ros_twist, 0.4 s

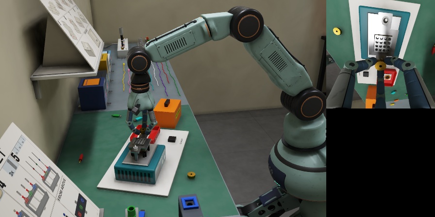R 543 17 943, 1 -1 -100, 73 -69 1, 21, tips 0 -19 146, 16 9 146, -16 9 146. Base. Camera 558 987 1469, -8 -90 -42, -99 11 -4

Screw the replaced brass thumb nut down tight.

twist: {linear: {x: 0.000, y: 0.000, z: 0.001}, angular: {x: 0.02, y: -0.01, z: -2.06}}
gripper: {position: 0.006}
thumb: {thumb_x: 0.000, thumb_y: 0.000, thumb_z: 0.000}
index: {index_x: 0.000, index_y: 0.000, index_z: 0.000}
middle: {middle_x: -0.003, middle_y: -0.003, middle_z: -0.002}
cmd_vel: {linear: {x: 0.000, y: 0.000}, angular: {z: 0.000}}
